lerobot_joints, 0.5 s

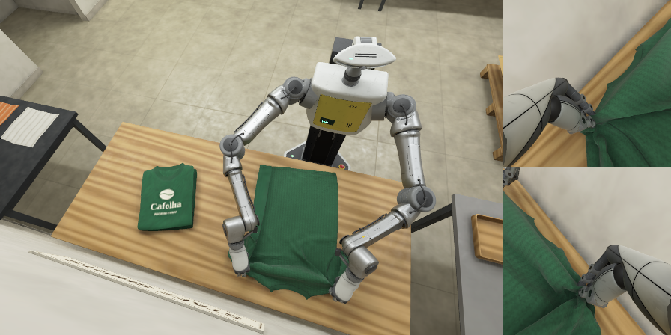R joints 68 47 -70 68 72 -36 15, 864 -249 49, 15 6 -99, 89 42 16, 0, tips 17 38 134, 25 52 135, 6 52 136, -11 52 131. L joints 67 33 -60 70 51 -59 38, 839 130 49, 0 0 -100, -97 25 0, 0, tips 17 -42 135, 26 -57 136, 6 -55 137, -12 -52 132. Torso joints 641. Base. Camera 939 -128 1220, -42 -18 -89, -28 96 -6
{"right_j1.pos": 68.4, "right_j2.pos": 46.8, "right_j3.pos": -70.3, "right_j4.pos": 68.0, "right_j5.pos": 72.3, "right_j6.pos": -35.5, "right_j7.pos": 15.1, "right_grip.pos": 0, "right_thumb_x.pos": 16.6, "right_thumb_y.pos": 38.3, "right_thumb_z.pos": 133.6, "right_index_x.pos": 25.2, "right_index_y.pos": 51.8, "right_index_z.pos": 135.0, "right_middle_x.pos": 6.2, "right_middle_y.pos": 51.6, "right_middle_z.pos": 135.6, "right_ring_x.pos": -11.1, "right_ring_y.pos": 51.5, "right_ring_z.pos": 131.5, "left_j1.pos": 67.1, "left_j2.pos": 33.0, "left_j3.pos": -60.4, "left_j4.pos": 70.0, "left_j5.pos": 50.8, "left_j6.pos": -59.2, "left_j7.pos": 38.3, "left_grip.pos": 0, "left_thumb_x.pos": 17.0, "left_thumb_y.pos": -42.2, "left_thumb_z.pos": 135.4, "left_index_x.pos": 25.5, "left_index_y.pos": -56.7, "left_index_z.pos": 135.7, "left_middle_x.pos": 5.9, "left_middle_y.pos": -55.5, "left_middle_z.pos": 137.0, "left_ring_x.pos": -11.5, "left_ring_y.pos": -51.9, "left_ring_z.pos": 131.8, "t1.pos": 641.1, "forward.pos": 0.0, "left.pos": 0.0, "turn_left.pos": 0.0}

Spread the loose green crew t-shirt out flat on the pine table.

{"right_j1.pos": 66.0, "right_j2.pos": 45.7, "right_j3.pos": -69.5, "right_j4.pos": 65.4, "right_j5.pos": 57.9, "right_j6.pos": -31.0, "right_j7.pos": 30.6, "right_grip.pos": 0, "right_thumb_x.pos": 21.6, "right_thumb_y.pos": 79.2, "right_thumb_z.pos": 112.6, "right_index_x.pos": 17.7, "right_index_y.pos": 28.1, "right_index_z.pos": 121.7, "right_middle_x.pos": 5.2, "right_middle_y.pos": 38.1, "right_middle_z.pos": 128.1, "right_ring_x.pos": -11.1, "right_ring_y.pos": 51.7, "right_ring_z.pos": 131.5, "left_j1.pos": 67.1, "left_j2.pos": 33.0, "left_j3.pos": -60.3, "left_j4.pos": 70.0, "left_j5.pos": 50.8, "left_j6.pos": -59.3, "left_j7.pos": 38.3, "left_grip.pos": 0, "left_thumb_x.pos": 24.0, "left_thumb_y.pos": -88.0, "left_thumb_z.pos": 109.4, "left_index_x.pos": 19.3, "left_index_y.pos": -32.4, "left_index_z.pos": 122.8, "left_middle_x.pos": 5.3, "left_middle_y.pos": -38.2, "left_middle_z.pos": 127.0, "left_ring_x.pos": -11.5, "left_ring_y.pos": -51.7, "left_ring_z.pos": 131.7, "t1.pos": 640.7, "forward.pos": -0.1, "left.pos": 0.0, "turn_left.pos": 0.0}
